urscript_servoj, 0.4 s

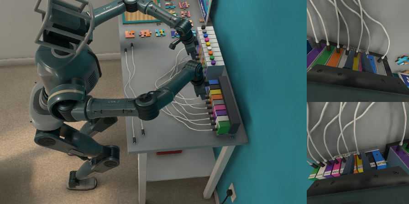R joints 103 16 -108 66 -88 70 -129, 635 -94 73, 33 -1 -94, 2 100 0, 21. L joints 100 27 -101 71 86 -73 49, 634 164 73, 34 1 -94, -5 100 -1, 21. Torso joints 262. Base. Camera 260 -1014 1348, 9 57 -81, 99 -11 3
servoj([1.8045, 0.2792, -1.8843, 1.1458, -1.5275, 1.2218, -2.2498]) # right
rq_move(205) # right
servoj([1.7451, 0.4735, -1.7638, 1.2469, 1.5008, -1.2719, 0.8470]) # left
rq_move(205) # left
set_torso([0.262])
set_base([0.000, 0.000, 0.0000])

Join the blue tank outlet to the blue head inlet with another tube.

servoj([1.9481, 0.4135, -1.9629, 1.5138, -1.5457, 1.3217, -1.6774]) # right
servoj([1.8553, 0.6435, -1.8225, 1.6093, 1.4565, -1.4165, 1.3945]) # left
